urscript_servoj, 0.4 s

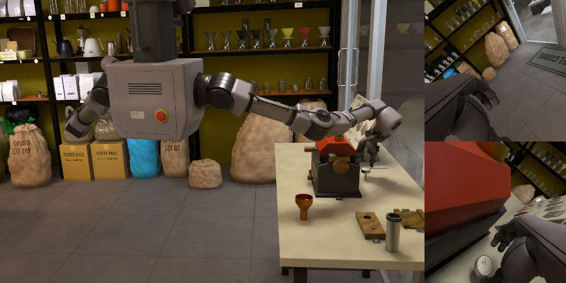R joints 30 61 49 85 -82 -70, 439 -695 86, 0 0 -100, 83 56 0, 52, tips 15 14 124, 24 80 125, 5 80 125, -11 40 66, -27 38 60. L joints 29 50 125 52 -105 27, 490 410 296, 0 0 -100, -100 0 0, 55, tips 15 -12 124, 24 -82 125, 5 -82 125, -11 -40 66, -27 -38 59. Torso joints 413. Base. Camera -1298 -672 662, 90 33 -27, 33 -94 -5
servoj([0.5175, 1.0667, 0.8536, 1.4763, -1.4350, -1.2179]) # right
rq_move(118) # right
set_thumb([0.015, 0.014, 0.124]) # right
set_index([0.024, 0.080, 0.125]) # right
set_middle([0.005, 0.080, 0.125]) # right
set_ring([-0.011, 0.040, 0.066]) # right
set_little([-0.027, 0.038, 0.060]) # right
servoj([0.5129, 0.8703, 2.1794, 0.9053, -1.8301, 0.4733]) # left
rq_move(108) # left
set_thumb([0.015, -0.012, 0.124]) # left
set_index([0.024, -0.082, 0.125]) # left
set_middle([0.005, -0.082, 0.125]) # left
set_ring([-0.011, -0.040, 0.066]) # left
set_little([-0.027, -0.038, 0.059]) # left
set_torso([0.413])
set_base([0.000, 0.000, 0.0000])

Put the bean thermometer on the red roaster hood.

servoj([0.5778, 1.0068, 0.7252, 1.4107, -1.4168, -1.3163]) # right
rq_move(117) # right
set_thumb([0.015, 0.013, 0.124]) # right
set_index([0.023, 0.081, 0.125]) # right
servoj([0.5134, 0.8694, 2.1791, 0.9049, -1.8304, 0.4729]) # left
set_base([0.000, 0.000, -0.0001])
